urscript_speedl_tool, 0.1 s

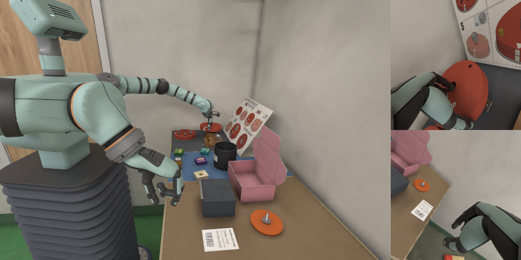R -57 245 271, 0 100 0, 99 0 -11, 11, tips 12 23 104, 13 56 105, 5 37 62. L 100 434 1171, 0 100 0, -22 0 -98, 38, tips 12 -5 105, 13 -73 106, 5 -37 56. Base. Camera 509, 0 36 93, 100 0 0

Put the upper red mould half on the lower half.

speedl(in_tool([-0.001, -0.004, -0.001, 0.00, 0.00, 0.00]), a=5) # right
rq_move(219) # right
set_thumb([0.000, 0.000, 0.000]) # right
set_index([0.000, 0.000, 0.000]) # right
set_middle([0.000, 0.000, 0.000]) # right
speedl(in_tool([-0.149, 0.046, -0.034, -0.02, 0.01, 0.64]), a=5) # left
rq_move(183) # left
set_thumb([0.012, -0.003, 0.000]) # left
set_index([0.000, 0.000, 0.000]) # left
set_middle([0.000, 0.000, 0.000]) # left
set_base([0.000, 0.000, 0.00])
